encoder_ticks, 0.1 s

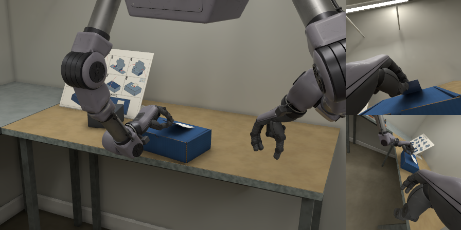R joints -52 38 124 -119 47 111, 120 -190 957, 0 0 -100, 34 94 0, 52, tips 15 14 124, 24 81 125, 5 80 126, -11 40 66, -27 38 59. L joints -40 -3 77 -7 64 18, 227 222 918, 88 -23 -41, -46 -19 -87, 0, tips 15 -40 124, 21 -50 125, 5 -54 125, -12 -43 56, -28 -41 51. Torso joints 627. Base. Camera -893 -633 1415, 76 57 -32, 60 -80 1
1453,2486,3464,699,2584,3315,52,15,14,124,24,81,125,5,80,126,-11,40,66,-27,38,59,1595,2014,2922,1967,2779,2257,0,15,-40,124,21,-50,125,5,-54,125,-12,-43,56,-28,-41,51,627,0,0,2048

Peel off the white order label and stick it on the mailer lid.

1453,2486,3464,700,2584,3315,52,15,14,124,23,81,125,5,80,126,-11,40,66,-27,38,59,1612,2017,2875,1970,2807,2253,0,16,-47,121,20,-42,122,5,-52,124,-12,-43,56,-27,-40,51,627,0,0,2048
